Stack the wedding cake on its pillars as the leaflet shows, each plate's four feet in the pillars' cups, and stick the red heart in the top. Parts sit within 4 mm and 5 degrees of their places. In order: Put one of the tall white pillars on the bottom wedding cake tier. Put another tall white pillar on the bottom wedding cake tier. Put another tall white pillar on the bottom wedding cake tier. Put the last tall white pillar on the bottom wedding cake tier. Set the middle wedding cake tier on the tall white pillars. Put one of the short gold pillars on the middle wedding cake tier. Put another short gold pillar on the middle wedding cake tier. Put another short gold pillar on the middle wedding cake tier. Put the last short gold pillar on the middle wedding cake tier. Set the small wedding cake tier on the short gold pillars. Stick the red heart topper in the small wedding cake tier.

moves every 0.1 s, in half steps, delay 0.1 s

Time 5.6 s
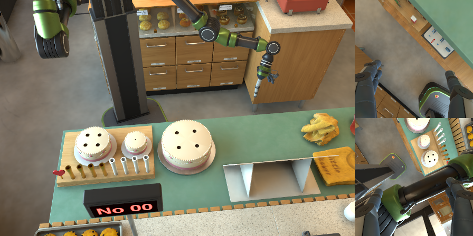C551 R385672547508599486475489404126t500425646i512574647m488574647e380687491 L617822566515598491430504429126t500575645i512426647m488426647e538754607

R496450502e503456500 L497448500e501446498
R496454502e503458500 L497452500e502446497
R496458502e503464500 L497456500e504446498
R496468502e503472500 L496464502e504452498
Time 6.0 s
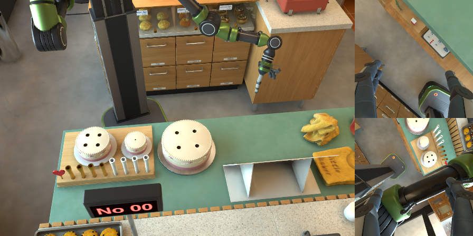C551 R385664547508599486475489404126t500425646i512574647m488574647e380679491 L617814566515598491430504429126t500575645i512426647m488426647e538746607

R496476502 L496474502e504464498
R496486502 L497484500
hold
hold
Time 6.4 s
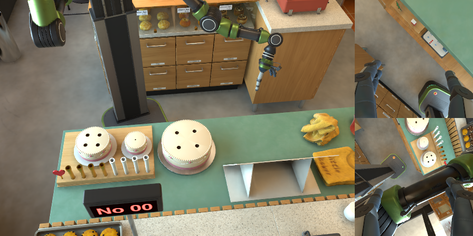C551 R385661547508599486475489404126t500425646i512574647m488574647e380675491 L617810566515598491430504429126t500575645i512426647m488426647e539739607

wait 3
R498498503503498500500
R500496507506496499500
R503492512514494498500
R507486518522490497500
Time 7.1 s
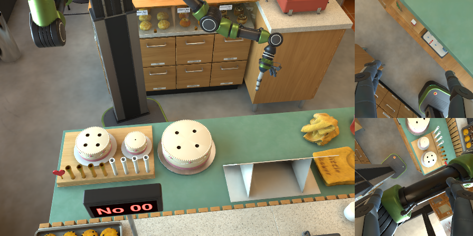C551 R385660548508599488476490404126t500425646i512574647m488574647e381675491 L617810566515598491430504429126t500575645i512426647m488426647e539739607

R511480523532486496500
R516472526540482497500
R519462531548478495500
R524452532558476495500
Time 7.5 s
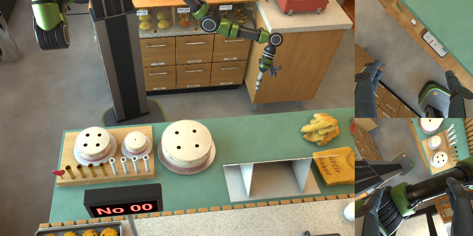C551 R388656552510599508485510402126t500425646i512574647m488574647e386680492 L617810566515598491430504429126t500575645i512426647m488426647e539739607

R526440532566474494500
R527432524574470494500
R518432516576468491500
R508446506573466492500
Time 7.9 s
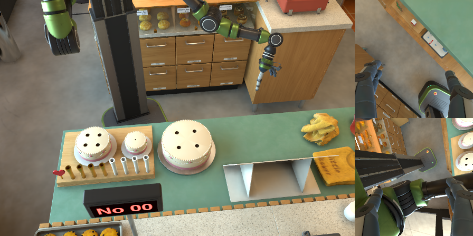C551 R392648557509590542499542409126t500425646i512574647m488574647e392687494 L617810566515598491430504429126t500575645i512426647m488426647e538739607

R494462498568466488500 L496496502
R484472491567468487500
R479474485568470485500
R481472476571472488500
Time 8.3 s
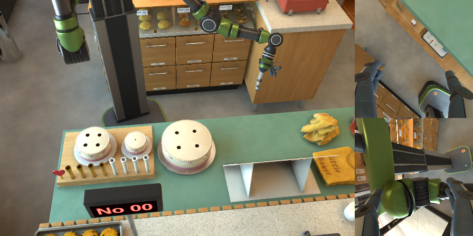C551 R393639558502564576518575436126t500425646i512574647m488574647e396702498 L617810566515598491430504429126t500575645i512426647m488426647e538739607

R482470464575472488500
R485468449581476490500
R490470436588478492500
R495476419591482494500
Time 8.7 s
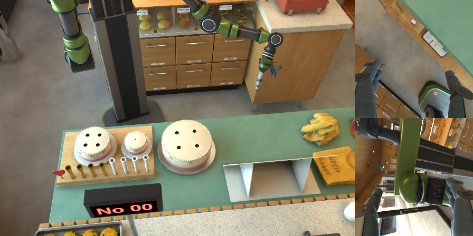C551 R390633553492526596532592478126t500425646i512574647m488574647e396720507 L617810566515598491430504429126t500575645i512426647m488426647e538739607

R501484404593486498500
R511494389596488504500
R521508377597492509500
R534526366598494515500
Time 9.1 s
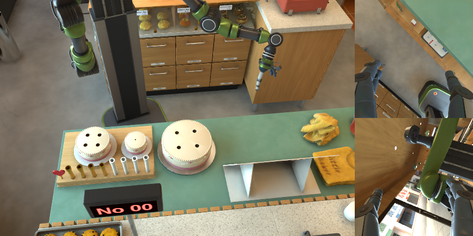C551 R390628537483472594534588532126t500425646i512574647m488574647e394739521 L617810566515598491430504429126t500575645i512426647m488426647e538739607

R545548360598494522500
R557574358599494528500
R568600364597494534500
R576628372594494541500
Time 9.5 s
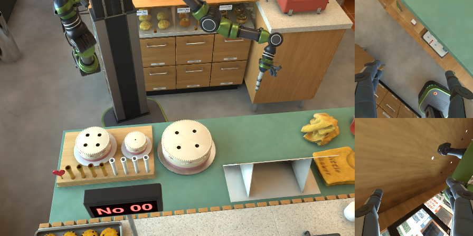C551 R398634512486423562523558578126t500425646i512574647m488574647e389755541 L617810566515598491430504429126t500575645i512426647m488426647e538739607

R587656378592486547500
R600686363595460547500
R608704339598426535500
R611712328602402513500
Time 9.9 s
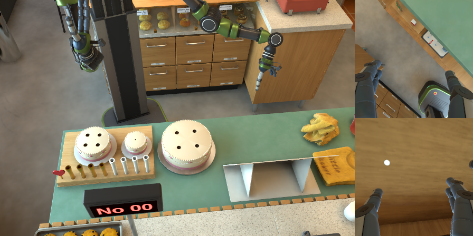C551 R413658488506401511505511599126t500425646i512574647m488574647e380765564 L617810566515598491430504429126t500575645i512426647m488426647e538739607

R599704334605396492500
R573678353600404479500
R543644370594420472500
R519620385591434470500
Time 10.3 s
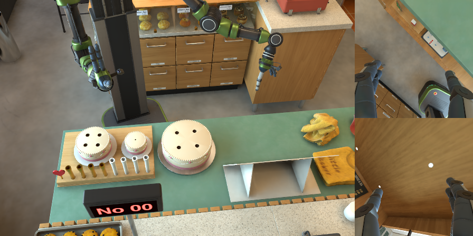C551 R432693458517410460451457576126t500425646i512574647m488574647e379766568 L617810566515598491430504429126t500575645i512426647m488426647e538739607

R508610397590446469500
R506612408590456472500
R502618420590464474500
R500620433591470477500
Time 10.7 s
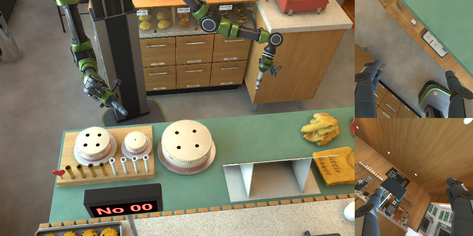C551 R435714439524437426422442524126t500425646i512574647m488574647e379765562 L617810566515598491430504429126t500575645i512426647m488426647e538739607

R496622448590476479500
R491620461589482483500
R488620476587486487500
R483612490583490489500
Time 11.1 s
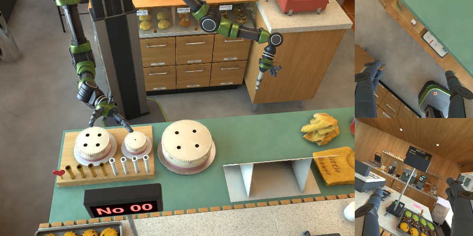C551 R436736428532479407415451482126t500425646i512574647m488574647e379763557 L617810566515598491430504429126t500575645i512426647m488426647e538739607

R480608500579494491500
R477598508575498493500
R475590514571500495500
R473580520564500497500
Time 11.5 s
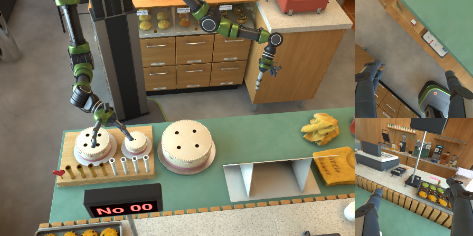C551 R433756427536521409413471459126t500425646i512574647m488574647e378762552 L617810566515598491430504429126t500575645i512426647m488426647e538739607

R472568524558502498500
R473558527552502501500
R476550527546504501500
R477542525539504501500
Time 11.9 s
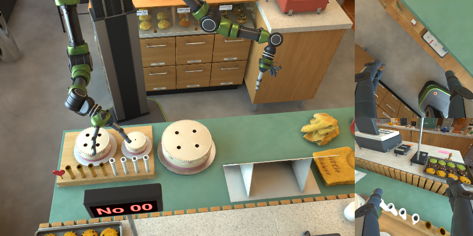C551 R428771432536554424413490452126t500425646i512574647m488574647e377760548 L617810566515598491430504429126t500575645i512426647m488426647e538739607

R479532522532502501500
R481524519524502501500
R487518515519502501500
R490510510512502501500
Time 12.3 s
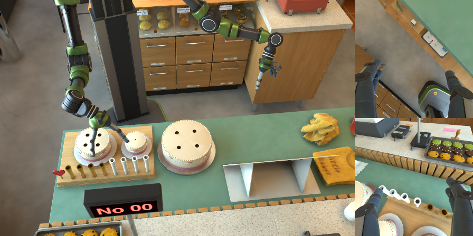C551 R426777435534566433412498452126t500425646i512574647m488574647e377760547 L617810566515598491430504429126t500575645i512426647m488426647e538739607

R494504505
R496500502503500500500
hold
hold
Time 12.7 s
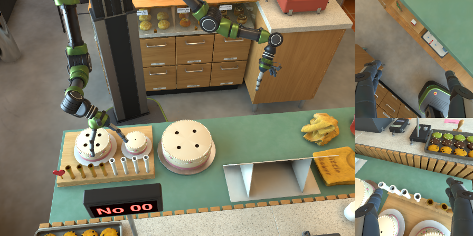C551 R425778436534570437412500453126t500425646i512574647m488574647e377759547 L617810566515598491430504429126t500575645i512426647m488426647e538739607

hold
hold
R496498502
R495498504
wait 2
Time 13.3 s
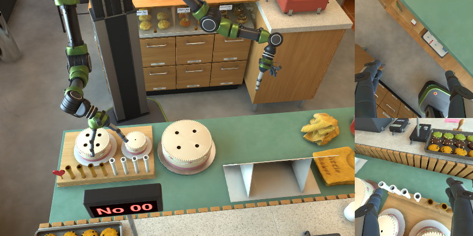C551 R425778437534570437412500453126t500425646i512574647m488574647e377759547 L617810566515598491430504429126t500575645i512426647m488426647e538739607

hold
R497504500t500503500i500497500m500497500 L500498500t500497500i500504500m500504500
R497512500t500512500i500488500m500488500 L502498497t500488500i500512500m500512500
R498530503 L502498497t500488500i500512500m500512500
R498546503t500511499i500489499m500489499 Lt500489500i500511500m500511500
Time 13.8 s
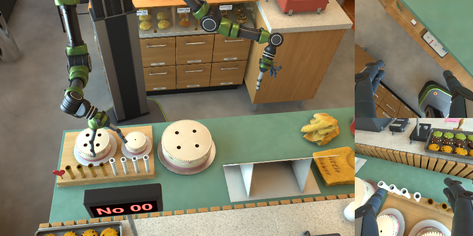C551 R424779437534570437412500453117t500432646i512566647m488566647e377760547 L617810566515598491430504429117t500568646i512434647m488434647e539739607

R498546503t500511499i500490499m500490499 Lt500489500i500511500m500511500
R496536502t500511500i500489500m500489500 Lt500489500i500511500m500511500
R497520500t500512500i500488500m500488500 Lt500489500i500511500m500511500
Rt500513500i500487500m500487500 Lt500489500i500511500m500511500
